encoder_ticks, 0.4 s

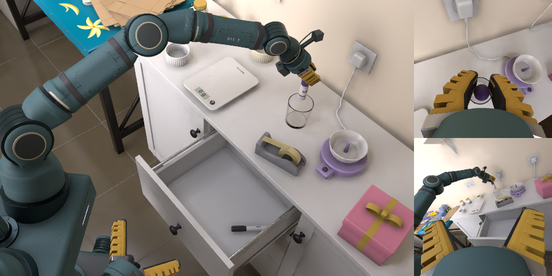R joints 5 10 -4 147 97 63 35, 405 -59 549, 41 91 -7, 85 -41 -32, 87. L joints 37 52 23 52 141 -32 1, 755 548 431, 64 17 -75, 26 -97 0, 20. Torso joints 101. Camera 538 -372 1310, -6 60 -80, 99 11 1
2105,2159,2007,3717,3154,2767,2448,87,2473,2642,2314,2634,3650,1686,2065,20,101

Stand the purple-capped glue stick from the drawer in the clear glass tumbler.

2105,2160,2007,3717,3153,2768,2449,87,2476,2735,2311,2578,3626,1730,2059,12,101
